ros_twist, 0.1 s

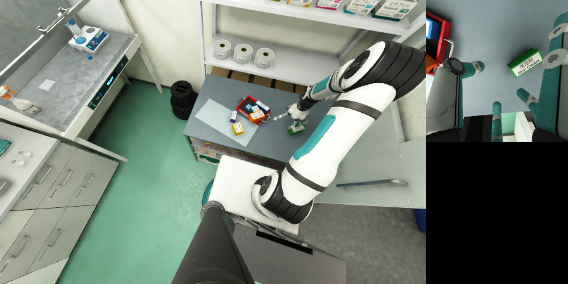R 581 -137 135, 6 -9 -99, -81 -59 1, 78, tips 0 -47 147, 113 -37 129, 28 38 147, -28 38 147, -113 -37 129. Base. Camera -4 202 932, 34 11 -93, 30 -95 0

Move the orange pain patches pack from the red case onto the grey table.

twist: {linear: {x: 0.008, y: 0.283, z: 0.000}, angular: {x: 0.14, y: 0.09, z: 0.05}}
gripper: {position: 0.079}
thumb: {thumb_x: 0.000, thumb_y: 0.000, thumb_z: 0.000}
index: {index_x: 0.000, index_y: 0.000, index_z: 0.000}
middle: {middle_x: 0.000, middle_y: 0.000, middle_z: 0.000}
ring: {ring_x: 0.000, ring_y: 0.000, ring_z: 0.000}
little: {little_x: 0.000, little_y: 0.000, little_z: 0.000}
cmd_vel: {linear: {x: 0.000, y: 0.000}, angular: {z: 0.00}}
